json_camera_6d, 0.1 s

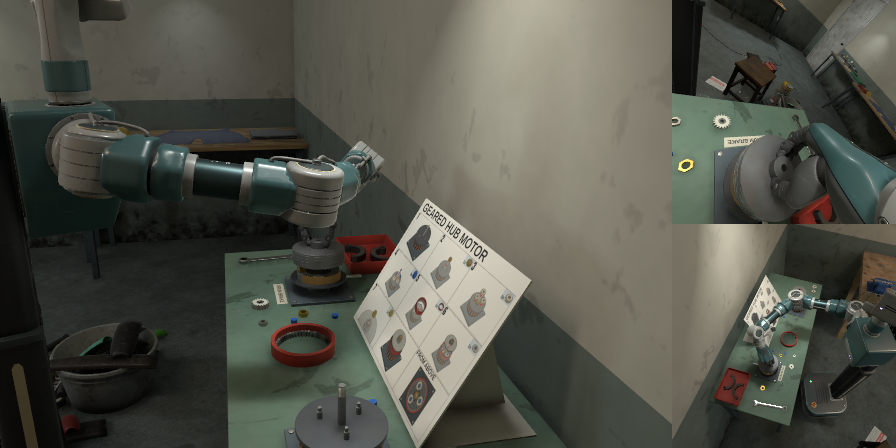R -41 40 1318, 0 95 32, -87 -16 47, 27, tips 15 27 124, 24 68 125, 6 70 126, -10 43 56, -22 42 51. Base. Camera 585, 1 -95 -32
{"arm": {"position": [-0.041, 0.040, 1.318], "rotation": [-0.491, 0.274, -0.827, -0.871, -0.157, 0.465], "gripper": 0.027, "thumb": [0.015, 0.027, 0.124], "index": [0.024, 0.068, 0.125], "middle": [0.006, 0.070, 0.126], "ring": [-0.010, 0.043, 0.056], "little": [-0.022, 0.042, 0.051]}, "base": [0.000, 0.000, 0.000]}

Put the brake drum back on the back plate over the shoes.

{"arm": {"position": [-0.041, 0.047, 1.318], "rotation": [-0.491, 0.291, -0.821, -0.871, -0.165, 0.463], "gripper": 0.012, "thumb": [0.017, 0.055, 0.113], "index": [0.022, 0.054, 0.121], "middle": [0.006, 0.053, 0.119], "ring": [-0.010, 0.043, 0.056], "little": [-0.022, 0.042, 0.051]}, "base": [0.000, 0.000, 0.000]}
